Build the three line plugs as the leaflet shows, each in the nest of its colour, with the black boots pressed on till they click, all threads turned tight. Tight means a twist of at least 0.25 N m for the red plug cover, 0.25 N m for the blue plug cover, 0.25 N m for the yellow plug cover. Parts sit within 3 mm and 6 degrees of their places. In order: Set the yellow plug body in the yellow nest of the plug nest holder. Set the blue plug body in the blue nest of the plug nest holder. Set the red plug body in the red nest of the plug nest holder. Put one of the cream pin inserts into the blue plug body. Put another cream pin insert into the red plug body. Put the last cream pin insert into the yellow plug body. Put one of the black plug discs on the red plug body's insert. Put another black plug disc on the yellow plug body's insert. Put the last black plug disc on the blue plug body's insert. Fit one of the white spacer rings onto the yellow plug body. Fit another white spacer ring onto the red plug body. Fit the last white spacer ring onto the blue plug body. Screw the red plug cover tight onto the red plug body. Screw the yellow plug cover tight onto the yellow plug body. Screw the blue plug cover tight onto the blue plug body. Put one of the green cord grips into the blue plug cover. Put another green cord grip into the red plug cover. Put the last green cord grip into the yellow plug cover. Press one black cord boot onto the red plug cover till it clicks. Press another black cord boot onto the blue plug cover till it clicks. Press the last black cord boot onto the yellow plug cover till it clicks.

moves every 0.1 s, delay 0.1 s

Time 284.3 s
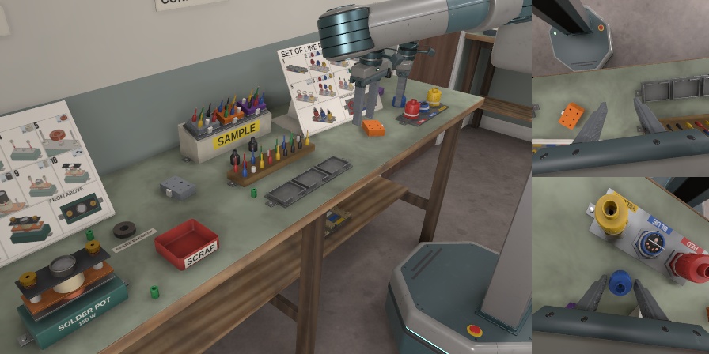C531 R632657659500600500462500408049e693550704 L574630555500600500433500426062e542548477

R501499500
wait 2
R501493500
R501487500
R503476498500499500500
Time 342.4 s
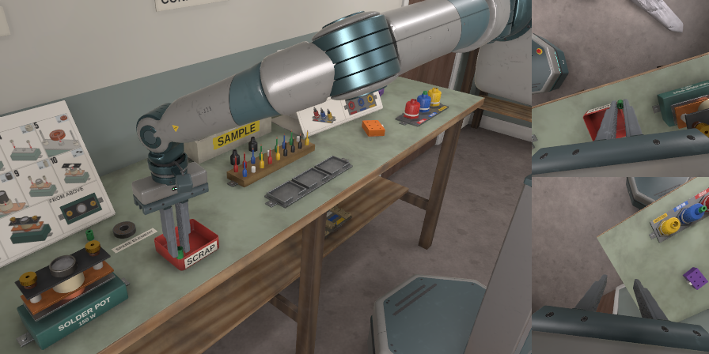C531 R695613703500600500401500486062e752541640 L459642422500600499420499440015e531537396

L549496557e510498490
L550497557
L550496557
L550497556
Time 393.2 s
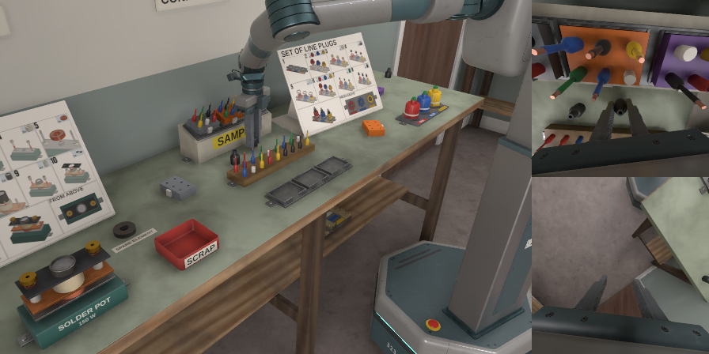C531 R739613746500600500400500501062e785541674 L491653564500600500552500585028e515542495

L540471520499478500500
L554482529499470500500
L561489533500466500500
L564493534500465500500
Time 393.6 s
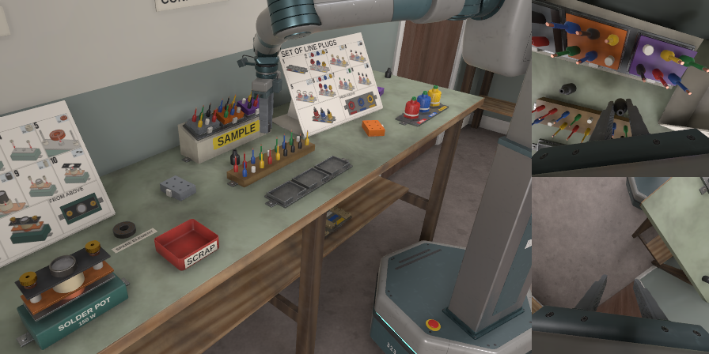C531 R739613746500600500400500501062e785541674 L501645569500600500535500594028e516541493

L565494534501464499500e489501534
L566494534501464499500e488499540
L565493534501464499500e489502546
L566493534500464499500e489503553
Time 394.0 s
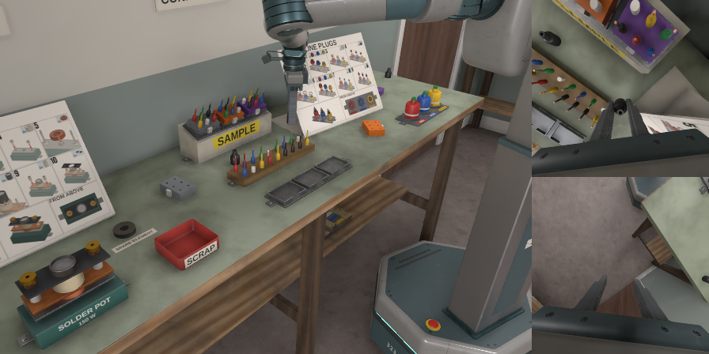C531 R739613746500600500400500501062e785541674 L524642582499600500492500600028e512541503

L565494534500464499500
L566494534500465499500
L565495534500465500500
L566494534500464500500
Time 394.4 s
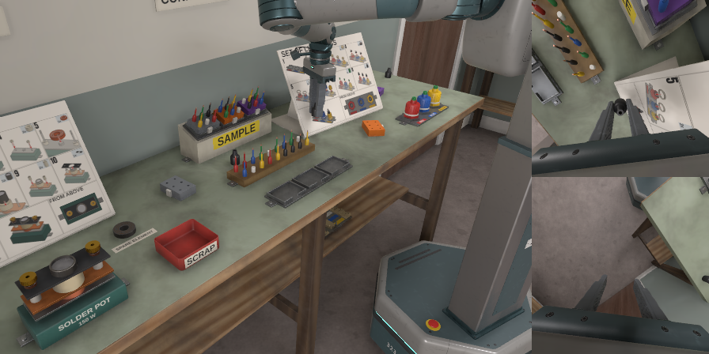C531 R739613746500600500400500501062e785541674 L545641593500600500454500589028e509543520

L565494534501464500500e503512574
L566494534501464499500e508511577
L566494534501464499500
L566494533500464499500
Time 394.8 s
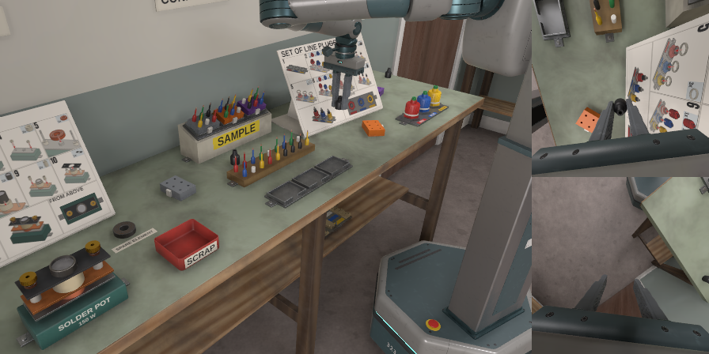C531 R739613746500600500400500501062e786541674 L567639605499600500423500564028e509546543

L567495531500464499500
L568494527501464500500
L570494523501464500500e533518575
L571494518501464500500
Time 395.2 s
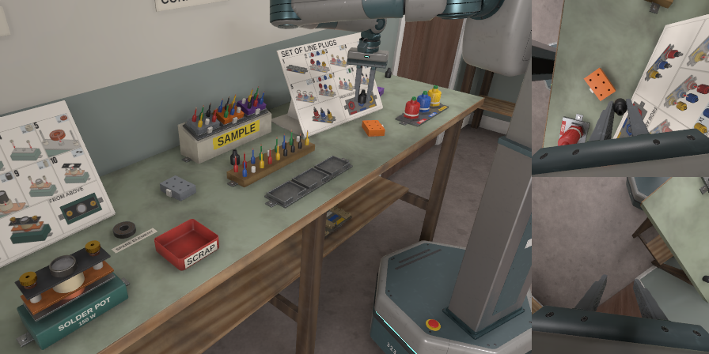C531 R739613746500600500400500501062e786541674 L586637614500600500406500534028e516552569

L572494516501464499500
L572494513500464499500
L571494513500464499500
L568495512500466499500
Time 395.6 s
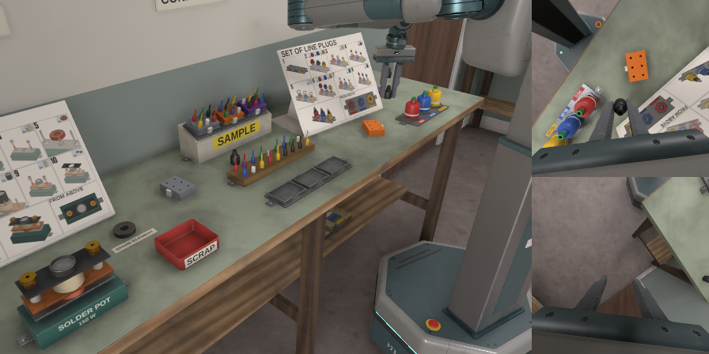C531 R739613746500600500400500501062e786541674 L612635620499600500401499489028e529559592

L563495511501469500500
L550496508501476500500
L535497505501483499500
L519498502501490499500e516504512
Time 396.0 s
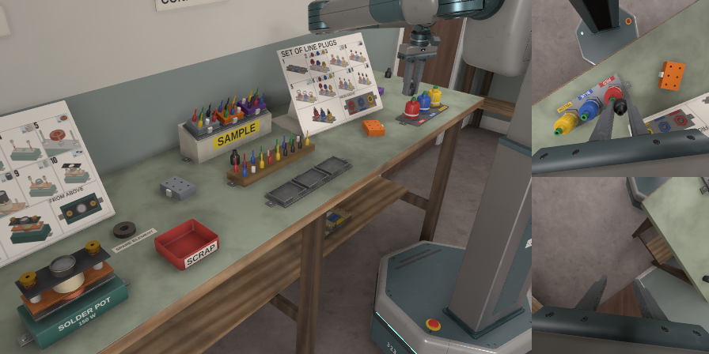C531 R739613746500600500400500501062e786541674 L629634624499600500408499460028e546566609

L509498500e507500506
hold
hold
hold
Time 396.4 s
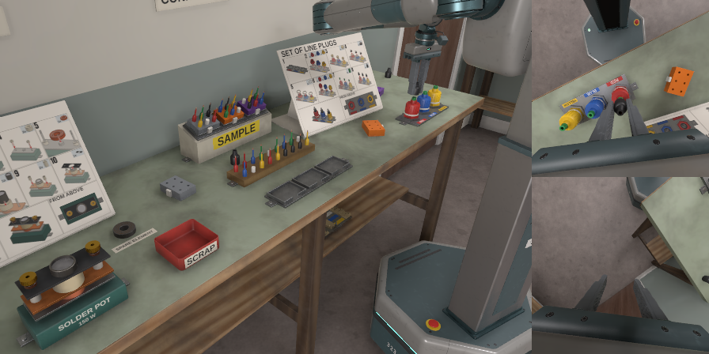C531 R739613746500600500400500501062e786541674 L634634625500600500412500452028e550567612

hold
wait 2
L498500498
hold
hold
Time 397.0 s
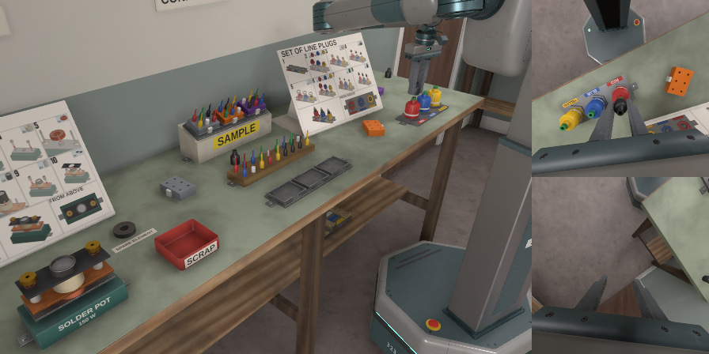C531 R739613746500600500400500501062e786541674 L634634625500600500412500452028e550566612

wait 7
L500503497
L501507497
L501511497
L500512498
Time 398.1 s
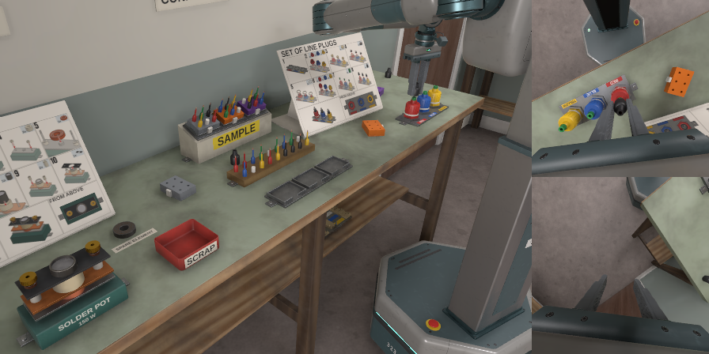C531 R739613746500600500400500501062e786541674 L634635624500600500412500452028e550567611

L500513498
L499514499
L499513499
L499511498
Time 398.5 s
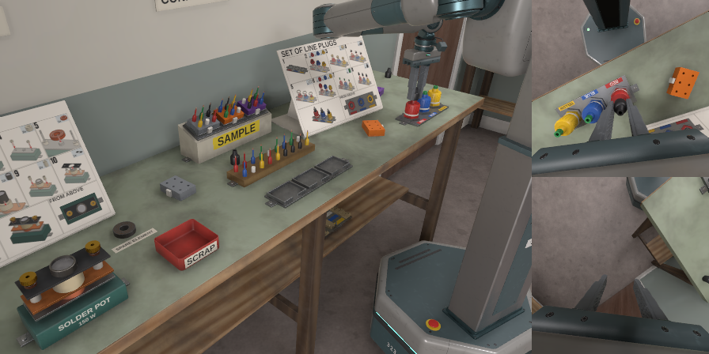C531 R739613746500600500400500501062e786541674 L634639624500600500412500453028e551570610

L500507499
hold
hold
hold
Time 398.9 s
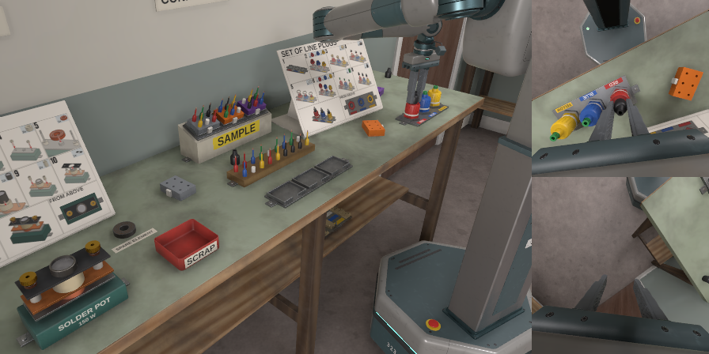C531 R739613746500600500400500501062e786541674 L634642624500600500412500452028e551572610

L500505498
L500509498
L499513498
L499516498
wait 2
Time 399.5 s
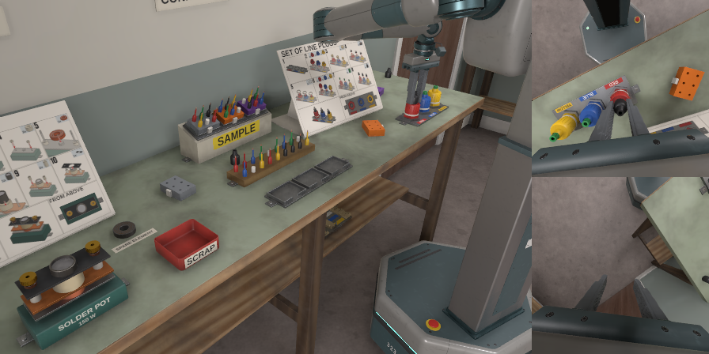C531 R739613746500600500400500501062e786541674 L634643624500600501412500453029e551573609

L499509498
L499506498
L500501498
L500497498
L500495498
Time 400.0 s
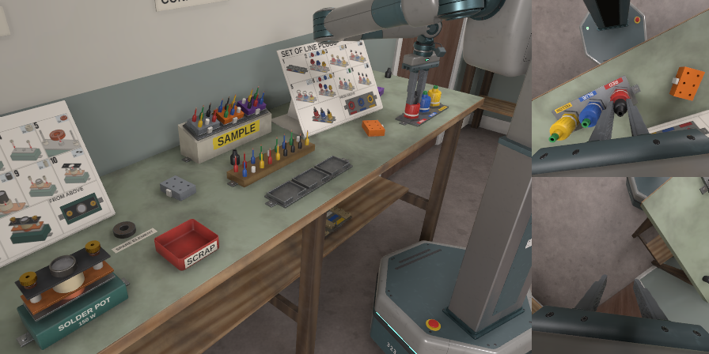C531 R739613746500600500400500501062e785541674 L634643624500600500412500453028e551573609

L500494498
L500494498
hold
hold
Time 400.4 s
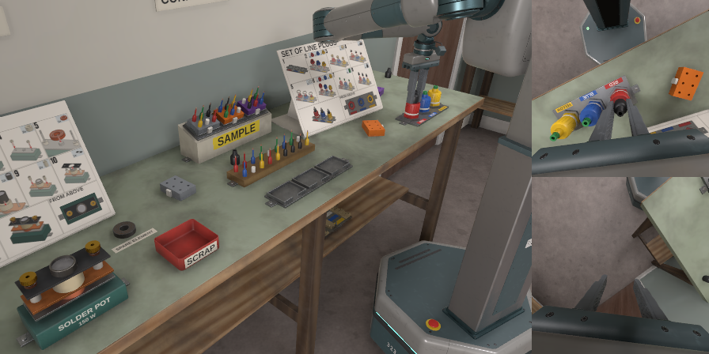C531 R739613746500600500400500501062e786541674 L634642624500600500412500452028e551572610

hold
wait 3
L500501499
L500503499
L499505498
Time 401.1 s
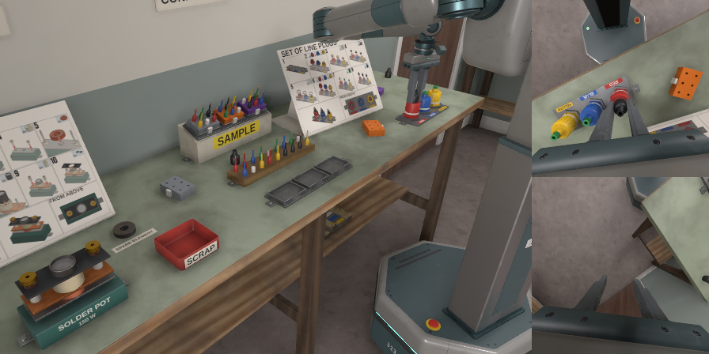C531 R739613746500600500400500501062e786541674 L634641624500600500412500452028e551572610

L499505498
L499504498
hold
hold
L500502498499500500513
